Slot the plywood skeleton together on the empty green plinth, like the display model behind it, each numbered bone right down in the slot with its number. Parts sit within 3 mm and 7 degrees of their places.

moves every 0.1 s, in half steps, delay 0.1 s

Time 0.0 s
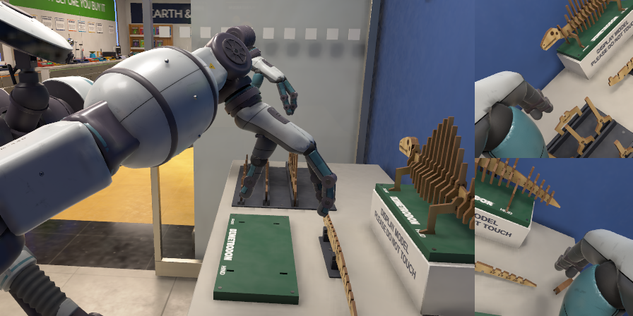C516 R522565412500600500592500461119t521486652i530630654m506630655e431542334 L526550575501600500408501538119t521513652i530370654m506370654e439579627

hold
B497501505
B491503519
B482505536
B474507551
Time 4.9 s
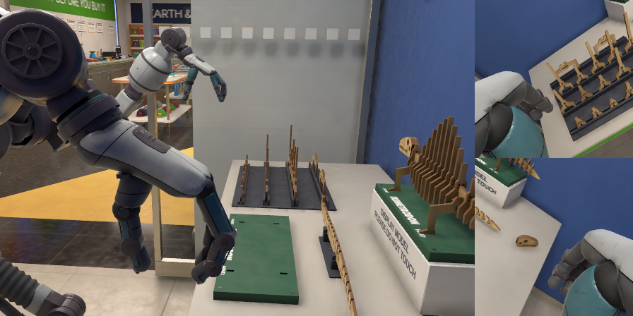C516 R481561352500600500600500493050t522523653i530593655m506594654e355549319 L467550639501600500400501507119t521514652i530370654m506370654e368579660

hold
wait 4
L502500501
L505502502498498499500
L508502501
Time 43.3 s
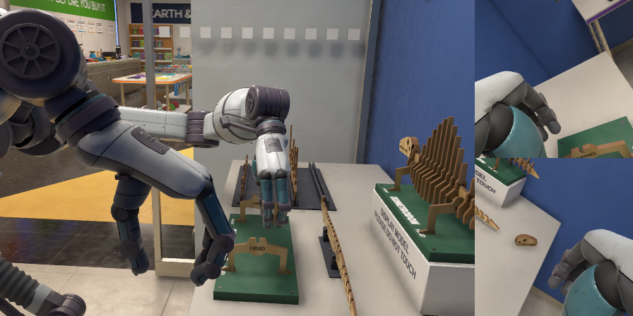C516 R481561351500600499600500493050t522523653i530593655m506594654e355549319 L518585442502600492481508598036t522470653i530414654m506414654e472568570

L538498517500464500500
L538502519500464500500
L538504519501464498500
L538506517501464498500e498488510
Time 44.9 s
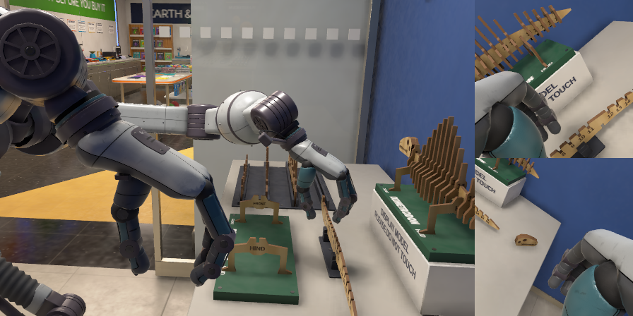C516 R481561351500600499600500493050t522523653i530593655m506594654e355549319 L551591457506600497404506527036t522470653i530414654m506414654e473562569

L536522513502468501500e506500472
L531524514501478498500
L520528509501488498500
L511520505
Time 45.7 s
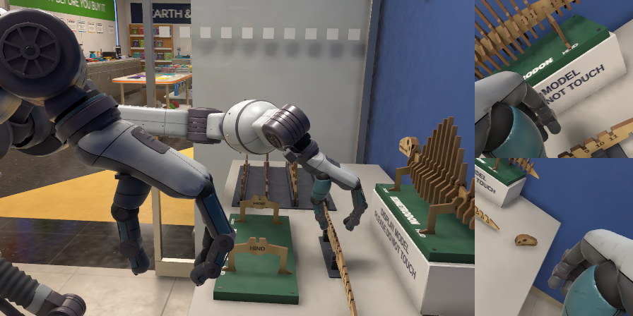C516 R481561351500600499600500493050t522523653i530593655m506594654e355549319 L559598461505600499400505505036t522470653i530414654m506414654e474564563

hold
L502522501t500497500i500503500m500503500
L502542501498500499500t500495500i500504500m500505500
L500550500i500504500
L500540500t500496500i500504500m500505500
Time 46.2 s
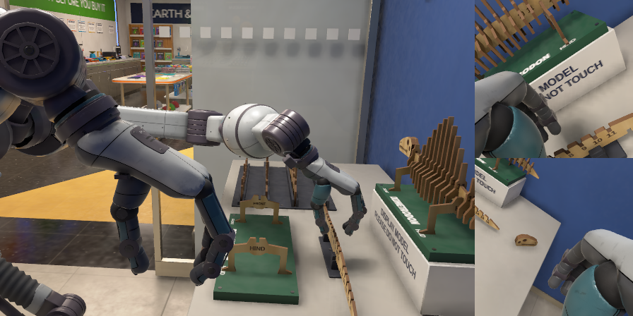C516 R481561351500600499600500493050t522523653i530593655m506594654e355549319 L559603461505600499400505505031t522468653i530416654m506416654e474567563

L500524500t499496500i500504500m500505500
L500508500i500504500m500505500
Lt500496500i500505500m500505500
Lt500496500i500505500m500505500
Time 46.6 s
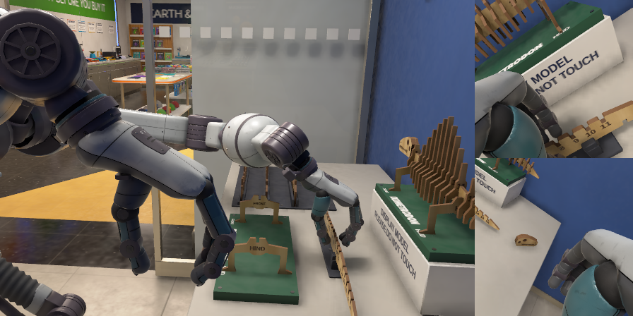C516 R481561351500600499600500493050t522523653i530593655m506594654e355549319 L559608461506600499400506505021t521463653i530421654m506422654e473570564

Lt500496500i500505500m500505500
Lt500496500i500505500m500505500
Lt500496500i500505500m500505500
Lt500496500i500505500m500505500
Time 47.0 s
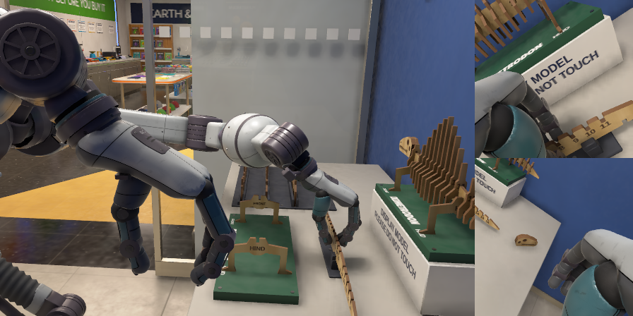C516 R481561351500600499600500493050t522523653i530593655m506594654e355549319 L559609461506600499400506505012t521459653i530426655m506428655e473570564

Lt500496500i500505500m500505500
Lt500501500i500505500m500501500
Lt500496499i500502499m500502499
L500500500t501487496i500506497m501504497
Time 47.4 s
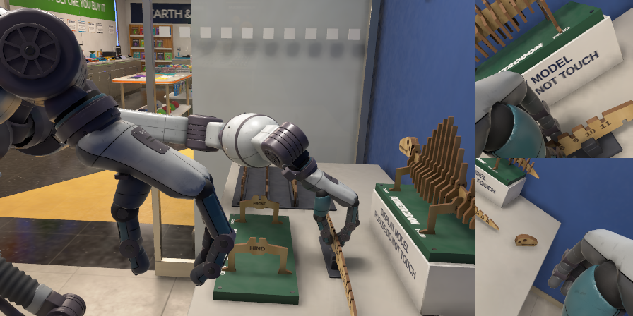C516 R481561351500600499600500493050t522523653i530593655m506594654e355549319 L559608461506600499400506505004t521457654i530432655m505432655e473570564

L500496500t502479492i499510495m501507496
L500488500t502477492i499512495m501508497e502486501
L500480500m500508496
L500472500i500512495
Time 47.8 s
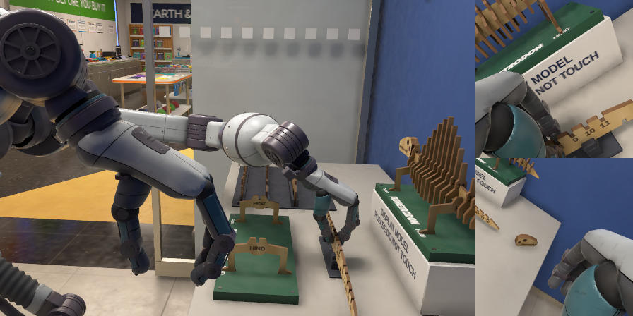C516 R481561351500600499600500493050t522523653i530593655m506594654e355549319 L559608461505600499400506505001t522454653i529433654m506433654e473569564

L500468500t502480492
L498462499
L482458501
L462454503
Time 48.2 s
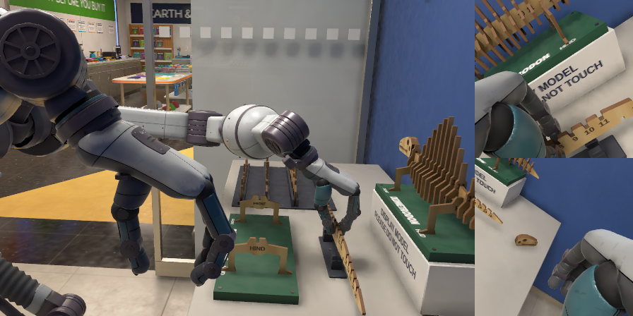C516 R481561351500600499600500493050t522523653i530593655m506594654e355549319 L559601461506600498400506505000t522454653i530433654m505433654e474566564

L435452504e496476529
L414454506e495476537
L405460509502500501500e494484534
L401466507502500501500e493490530
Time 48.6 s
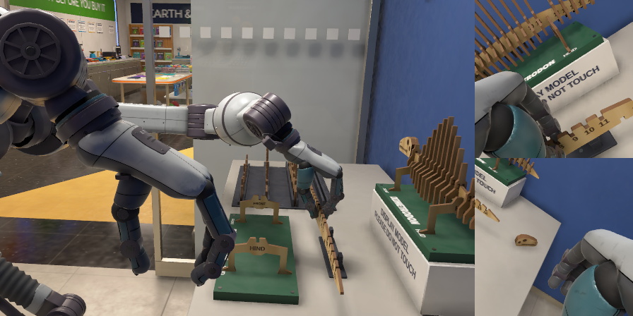C516 R481561351500600499600500493050t522523653i530593655m506594654e355549319 L546591462507600498400507505000t522454652i530433654m505433654e473561569

L401468507e494490524
L402474505e496490520
L413486505e496492518
L428500506
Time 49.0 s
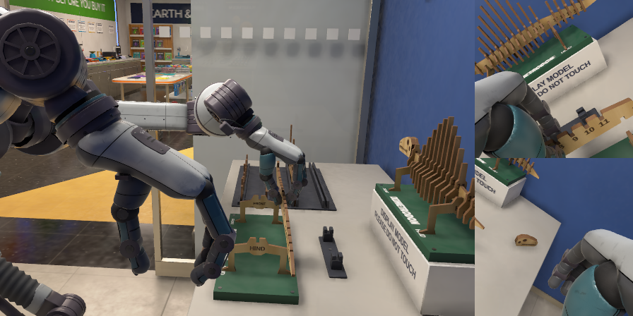C516 R481561351500600499600500493050t522523653i530593655m506594654e355549319 L528585463507600499400507505000t522454652i530433654m505433654e472560576

L455514502
L480522500
L496518500
hold
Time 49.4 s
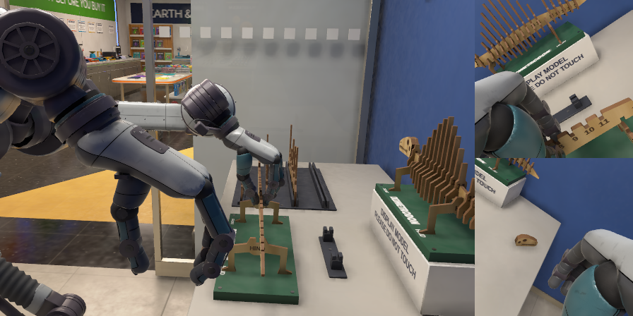C516 R481561351500600499600500493050t522523653i530593655m506594654e355549319 L515585464507600499400507505000t522454652i530433654m505433654e471561578

hold
hold
L497504501500502500500
L497510501499504497500
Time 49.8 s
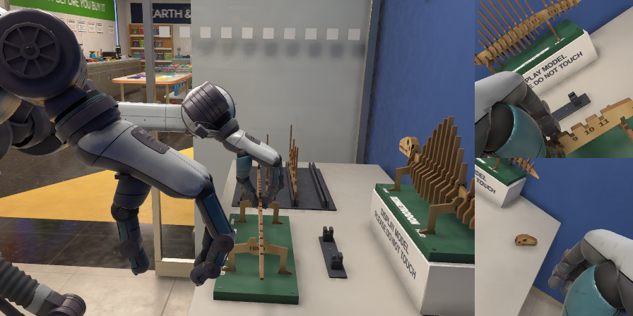C516 R481561351500600499600500493050t522523653i530593655m506594654e355549319 L514587464506600499400506505000t522454652i530433654m505433654e471561578

L497514501499504497500
L497514501498504499500
L498514499498504499500
L500514500
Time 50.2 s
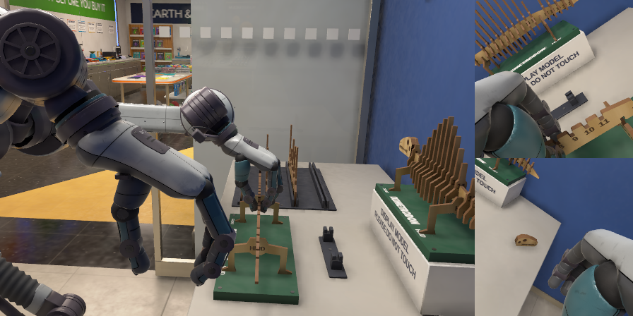C516 R481561351500600499600500493050t522523653i530593655m506594654e355549319 L514590464507600498401508508000t522454652i530433654m505433654e470563579

L500514500
L500514500
L500514500
L500514500
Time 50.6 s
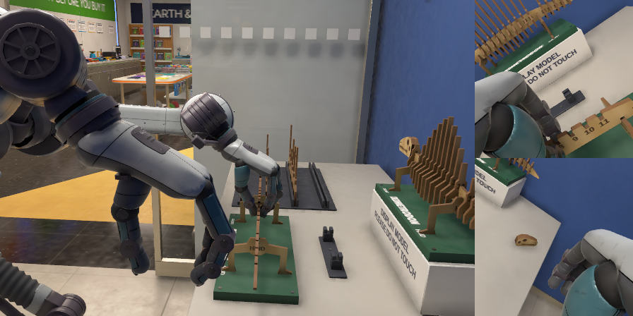C516 R481561351500600499600500493050t522523653i530593655m506594654e355549319 L514593464508600498401508509000t522454652i530433654m505433654e470566580

L500512500e499500502
L500512500
L500510500
L499508502
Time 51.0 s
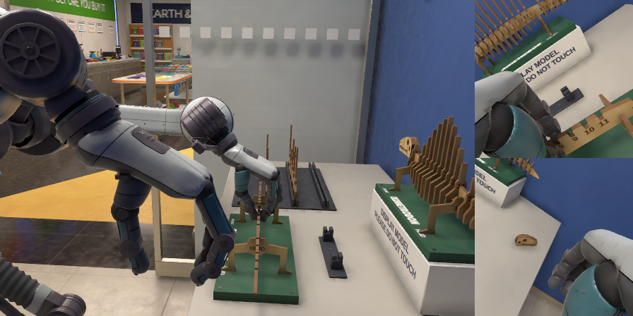C516 R481561351500600499600500493050t522523653i530593655m506594654e355549319 L514595464508600498401508509000t522454652i530433654m505433654e470566581

L500504500
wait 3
Lt501490497i499506498m501504499
Lt501500500i500501500m500501500
Lt500501500i500499500m500499500
hold
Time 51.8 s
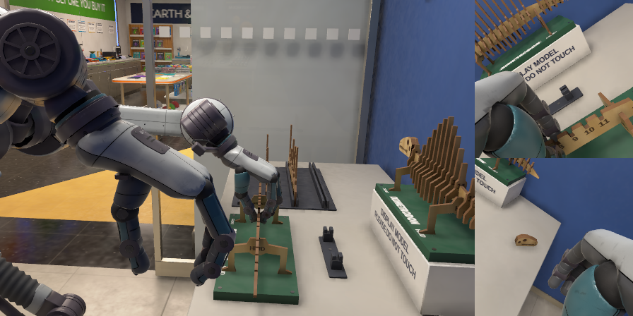C516 R481561351500600499600500493050t522523653i530593655m506594654e355549319 L514596464508600498401508509001t522454653i530433654m506433654e469567581

Lt500500499i500499499m500499499
Lt500501500i500499500m500499500
Lt500505500i500494500m500494500
Lt500508500i500491500m500490500
Lt500506500i500492500
Lt500502500m500495500
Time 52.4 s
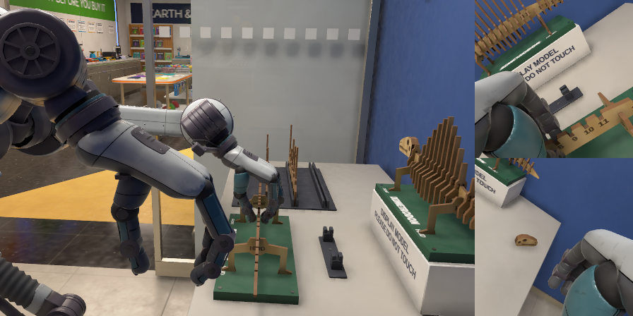C516 R481561351500600499600500493050t522523653i530593655m506594654e355549319 L514596464508600498401508509013t522460653i530427654m505427654e469567581

hold
Li500500501
L499488502
L499466502
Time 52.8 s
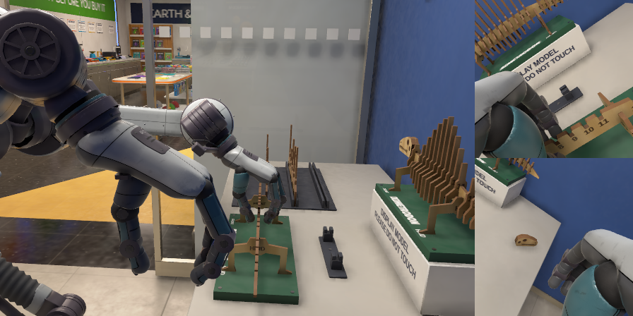C516 R481561351500600499600500493050t522523653i530593655m506594654e355549319 L514596464508600498401508509020t522462653i530422655m505422654e469567581

L500446500
L501432498e506460492
L501432498e506456492
L500444500
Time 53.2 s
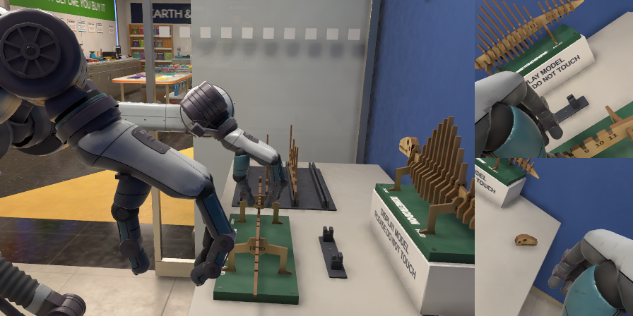C516 R481561351500600499600500493050t522523653i530593655m506594654e355549319 L514584464508600498401508509020t522462653i530422655m505422654e470562580

L500464500
L500484500
hold
hold
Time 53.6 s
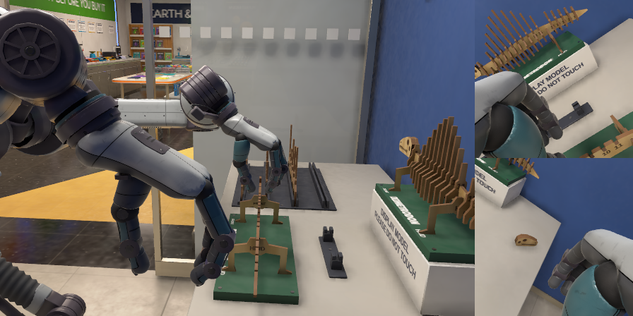C516 R481561351500600499600500493050t522523653i530593655m506594654e355549319 L514578464508600498401508509020t522462653i530422655m505422654e471557579

L500500500
Lt500502501i500497500m500501500
Lt499512503i498484503m501508495
Lt499530503i495466502m502522472
Lt500539500i494456498m502521454
Lt501538497i494465495m502512451
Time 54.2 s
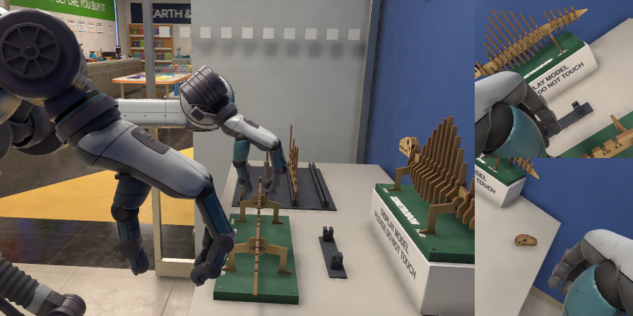C516 R481561351500600499600500493050t522523653i530593655m506594654e355549319 L514578464508600498401508509035t521474656i528406658m506432646e471557579

Lt501526496m501504470
hold
Li499498499m500501493
hold
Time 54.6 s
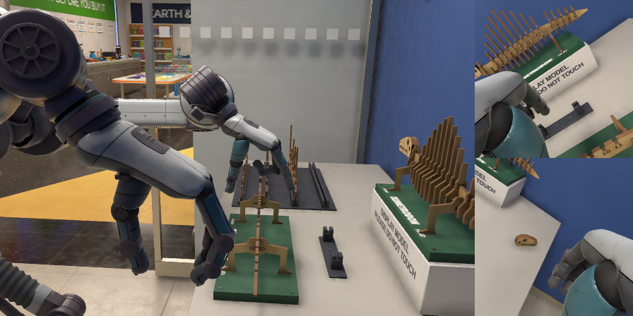C516 R481561351500600499600500493050t522523653i530593655m506594654e355549319 L514578464508600498401508509083t522513652i522371653m508446598e471557579

hold
hold
Lt500494501i500508502
Lt500491501i500512502
Lt500488501i500514502
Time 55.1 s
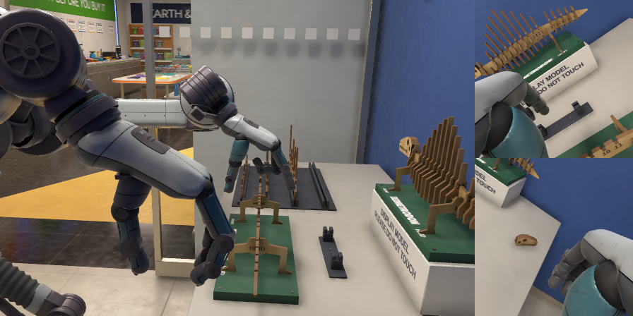C516 R481561351500600499600500493050t522523653i530593655m506594654e355549319 L514578464508600498401508509083t522513652i522372653m508446593e471557579

Lt499489500i499512500
Lt499489500i499511500
Lt500489500i500511500
Lt500489500i500511500
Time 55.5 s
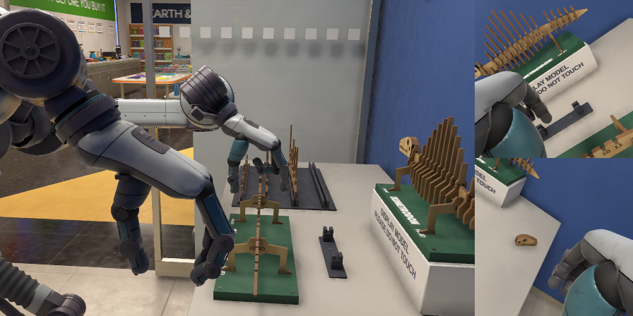C516 R481561351500600499600500493050t522523653i530593655m506594654e355549319 L514578464508600498401508509060t521498653i521389654m508446593e471557579

Lt500488500i500511500
Lt500489500i500511500
Lt500489500i501511500
Lt500490500i501511500
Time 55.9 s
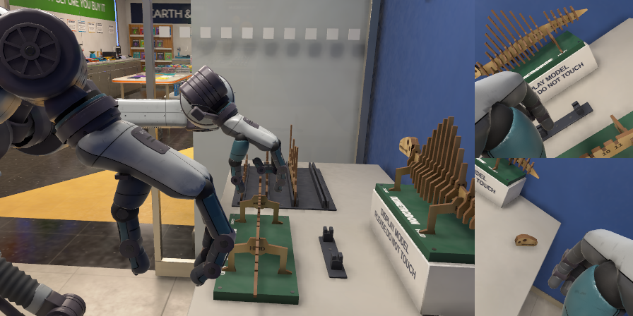C516 R481561351500600499600500493050t522523653i530593655m506594654e355549319 L514578464508600498401508509042t521486653i521401655m508446593e471557579

Lt500491500i501512500
Lt500491500i501512500
Lt500491500i501511500
Lt500490500i500505500
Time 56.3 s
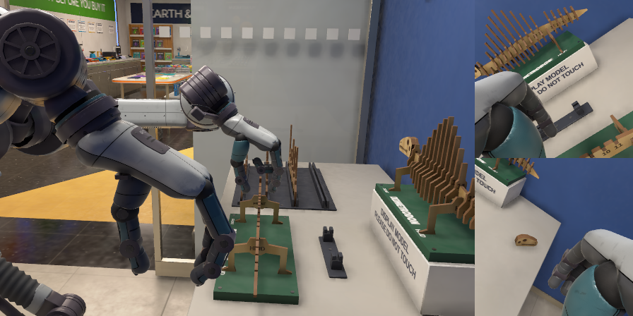C516 R481561351500600499600500493050t522523653i530593655m506594654e355549319 L514578464508600498401508509021t521473653i523417655m508446593e471557579

Lt500490500i500504500
Lt500500499i500502500
Lt501495498i502511497m500500498
Lt500499500i500501500m500500501
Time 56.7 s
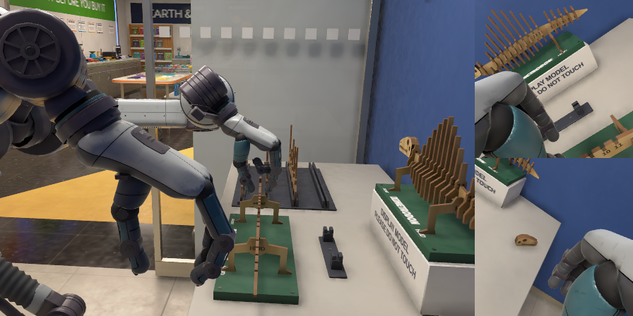C516 R481561351500600499600500493050t522523653i530593655m506594654e355549319 L514578464508600498401508509008t521463653i523423655m508446593e471557579

Lm500500501
Lt500499501
Lt500501500i500499500
L500500504t500492498i501509498m500500498
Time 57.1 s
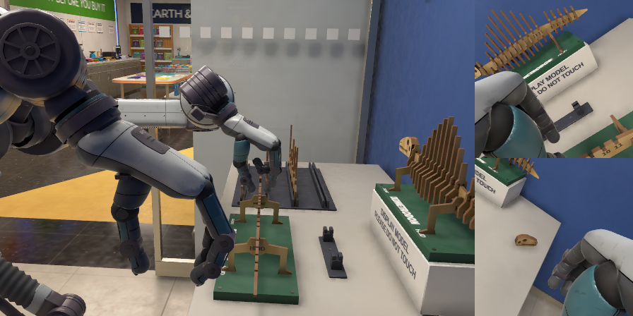C516 R481561351500600499600500493050t522523653i530593655m506594654e355549319 L514578464508600498401508509006t522462653i524425655m508446593e471557579

L499498541t500499500i500499500m501500500
L497496586t500499500i499500500e472502579
L497494612t500495499i500503499m500500498e460502602
L495494616t501489497i502512496m500501496e453502602
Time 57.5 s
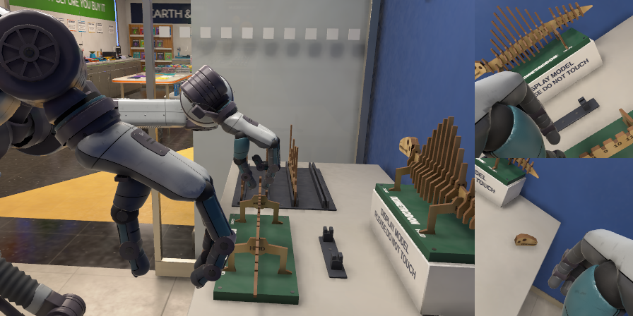C516 R481561350500600500600500493050t522523653i530593655m506594654e355549319 L514577473508600498401508509002t522459652i524427654m509446593e468557587

L495496611i502510497e448504599
L496498609t500505502i499493502m500500502e443504595
L497496608e440504592
L496496609t499507502e436500588
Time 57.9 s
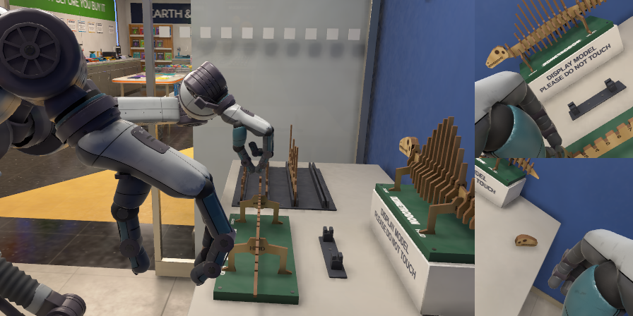C516 R481561351500600499600500493050t522523653i530593655m506594654e355549319 L513576497509600498401509509000t522452651i525434652m509447590e457558609

L497494612501494503500e434496582
L497494612501488503500e435494574
L496496609501486503500i500499500e432494571
L497496608501486503500
